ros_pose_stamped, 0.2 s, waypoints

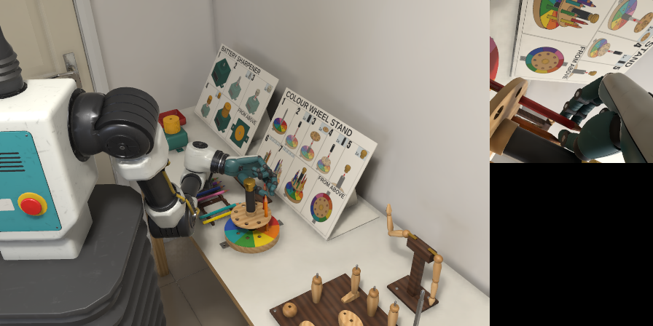R 342 -421 943, -80 -55 -22, 57 -82 -1, 7, tips 15 36 124, 24 58 126, 6 58 125, -10 40 66, -21 39 59. Base. Camera -733 -423 1746, 83 5 -55, 2 -100 -5
pose: {position: {x: 0.3424, y: -0.4210, z: 0.9432}, orientation: {x: 0.745, y: 0.234, z: -0.596, w: 0.184}}
gripper: {position: 0.0072}
thumb: {thumb_x: 0.0149, thumb_y: 0.0358, thumb_z: 0.1243}
index: {index_x: 0.0241, index_y: 0.0582, index_z: 0.1256}
middle: {middle_x: 0.0063, middle_y: 0.0578, middle_z: 0.1252}
ring: {ring_x: -0.0102, ring_y: 0.0403, ring_z: 0.0658}
little: {little_x: -0.0214, little_y: 0.0390, little_z: 0.0593}
base: {forward: 0.0000, left: 0.0000, turn_left: 0.000}

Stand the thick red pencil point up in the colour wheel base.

pose: {position: {x: 0.3482, y: -0.4128, z: 0.9432}, orientation: {x: 0.746, y: 0.234, z: -0.595, w: 0.187}}
gripper: {position: 0.0048}
thumb: {thumb_x: 0.0148, thumb_y: 0.0367, thumb_z: 0.1243}
index: {index_x: 0.0236, index_y: 0.0561, index_z: 0.1256}
middle: {middle_x: 0.0063, middle_y: 0.0571, middle_z: 0.1251}
ring: {ring_x: -0.0094, ring_y: 0.0404, ring_z: 0.0653}
little: {little_x: -0.0214, little_y: 0.0389, little_z: 0.0603}
base: {forward: -0.0001, left: 0.0000, turn_left: 0.000}
